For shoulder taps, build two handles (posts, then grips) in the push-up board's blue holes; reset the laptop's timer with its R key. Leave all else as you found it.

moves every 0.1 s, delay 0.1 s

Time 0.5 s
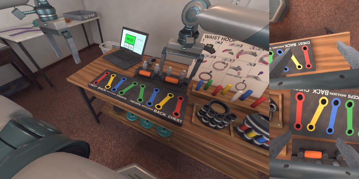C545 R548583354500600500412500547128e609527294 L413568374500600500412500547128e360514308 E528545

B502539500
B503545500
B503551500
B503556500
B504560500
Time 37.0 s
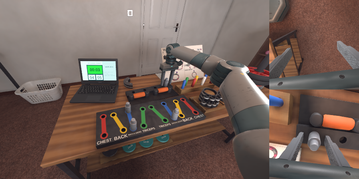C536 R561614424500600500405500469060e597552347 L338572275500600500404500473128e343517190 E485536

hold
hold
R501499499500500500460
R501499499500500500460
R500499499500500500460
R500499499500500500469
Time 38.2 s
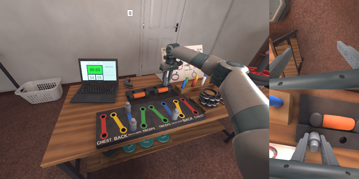C536 R561614424500600500405500469031e597552347 L338572275500600500404500473128e343517190 E485536

R497456488
R492458472
R488467455e529485484
R485479443
R484490436
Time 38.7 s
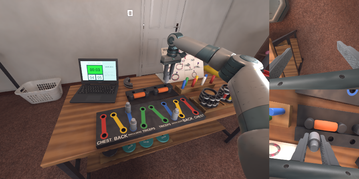C536 R558597414500600501405501469031e602545344 L338572274500600500404500473128e343518190 E485536

R483497434
R483501433
R482505433
R483511438
R485520445e515506490
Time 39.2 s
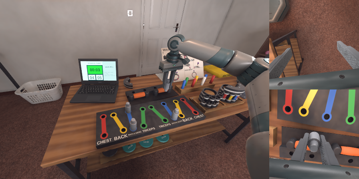C536 R551597388501600501405501469031e616546336 L338572275500600500404500473128e343518191 E485536

R489525459e511508493
R493524474
R497517488
R499509496
hold
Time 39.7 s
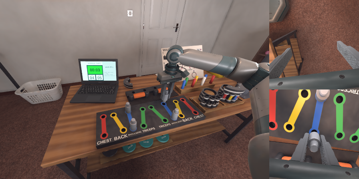C536 R546606372500600500405500469031e621549334 L338573275500600500404500473128e343518191 E485536

hold
R501500499
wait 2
R501503499
R502507499500499500500
R502510499500497500500
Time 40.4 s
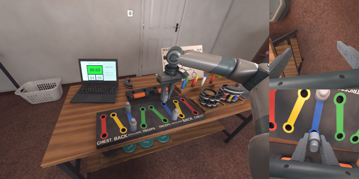C536 R546608372500600500405500469031e621550333 L338573275500600500404500473128e343518191 E485536

R502509499501494501500
R501507499501489501500
R500505499501483500500
R500505500500480500500
R500505500500479500500
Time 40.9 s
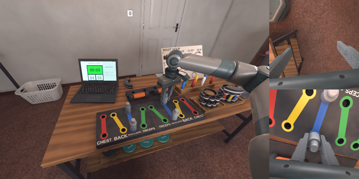C536 R546611372500600500410500457031e622552333 L338573275500600500404500473128e343518191 E485536

R501507500500483500500
R501508499500488500500
R501509499
R501509499
R501506499
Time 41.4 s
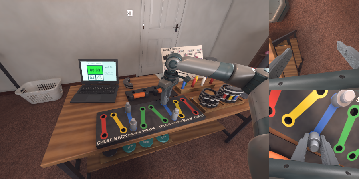C536 R546615372500600500422500438031e622554333 L338573275500600500404500473128e343518191 E485536

hold
hold
R501499500
hold
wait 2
R501500499501500500510
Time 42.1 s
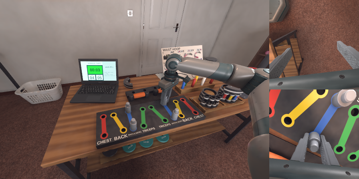C536 R546616372500600500422500437031e622554333 L338573275500600500404500473128e343518191 E485536

R501500499501500500504
R501500499500500500500
hold
R500499500500500500525
hold
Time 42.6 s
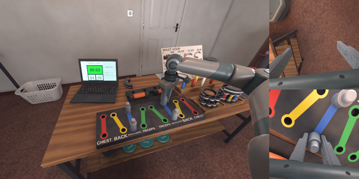C536 R546616372500600500422500437035e622554333 L338573275500600500404500473128e343518191 E485536

hold
hold
R501499499
R501495499
R501490499
R501480499
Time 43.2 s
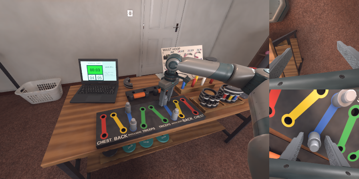C536 R546615372500600500422500437060e622554333 L338573275500600500404500473128e343518191 E485536

R501470499500499500500
R501466500500494500500
R500469501500488500500
R501474505500482500500
R502475509500480500500
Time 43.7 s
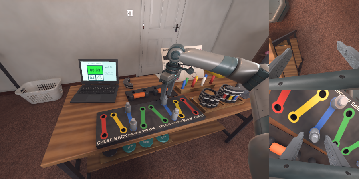C536 R546603372500600500428500431060e621550333 L338573275500600500404500473128e343518191 E485536

R503478515500479500500
R504482519500478500500
R504489524500478500500
R505494526500478500500e488496508
R505499527500479500500e488496508
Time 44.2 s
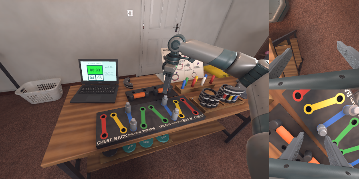C536 R547595381499600500455500411060e618547335 L338573275500600500404500473128e343518191 E485536

R505502528501479500500
R505505527501478500500
R505507527501478500500
R505507527501478500500
R504506527501479500500
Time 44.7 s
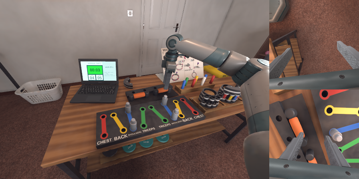C536 R549597393499600499487499401060e613547338 L338573275500600500404500473128e343518191 E485536

R504507527501479500500
R505508526501479500500
R504510523501479500500
R504512519501481500500
R502512513501485500500
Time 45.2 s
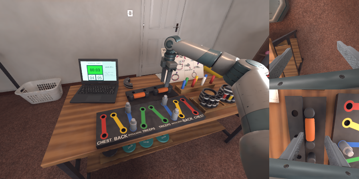C536 R551601405499600499519500402060e608549342 L338573275500600500404500473128e343518190 E485536

R502509507501490500500
R501505502
R501502500501498500500
R501500499500499500500
hold
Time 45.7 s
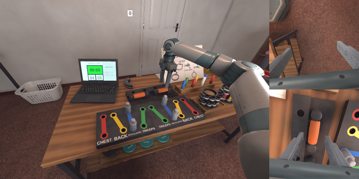C536 R551604407500600500531500405060e606551343 L338573275500600500404500473128e343518190 E485536

hold
R501505500
R501512501
R501525501
R501532501e500513501
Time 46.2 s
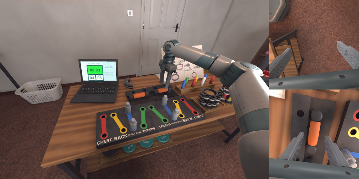C536 R551607408500600500531500405060e606552343 L338573275500600500404500473128e343518190 E485536

R501531499e500512501
R501523499e500509501
R500513499e499506501
hold
hold
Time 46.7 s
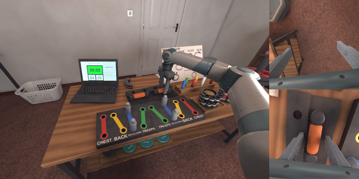C536 R551618408500600500531500405060e606557343 L338573275500600500404500474128e343518190 E485536

R501499499
R501499499500500499460
R501500499500500499460
R500499500500500500460
R501500499500500500490
R501498499501500500490
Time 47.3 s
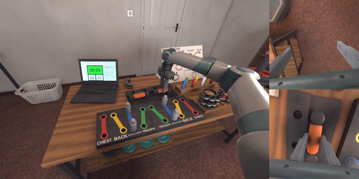C536 R551618408500600500531500405033e606556343 L338573275500600500404500473128e343518190 E485536

R501493499501500500490
R501486499500501500500
R500479499500504500500
R500474498500508500500
R500472496500513500500
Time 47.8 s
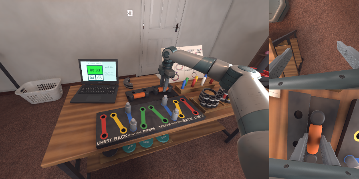C536 R551614408500600500530500405033e606555343 L338573275500600500404500473128e343518190 E485536

R500471492500518500500
R500472487500521500500
R501474483500522500500
R500476479500523500500
R500480476499523500500e510490493
